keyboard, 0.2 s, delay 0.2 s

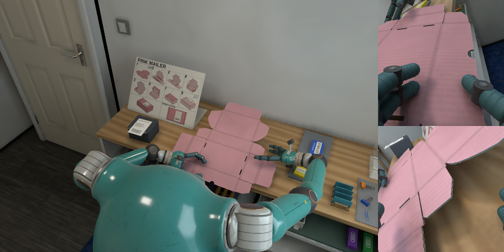R 337 1008 980, -78 30 55, 63 33 70, 126, tips 0 -75 145, 12 74 147, -12 74 146. L 42 1051 927, 93 34 -11, -29 53 -79, 47, tips 0 32 145, 12 -32 147, -12 -33 147. Base. Camera 1890, -1 65 76, 100 1 0

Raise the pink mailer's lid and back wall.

L> z2
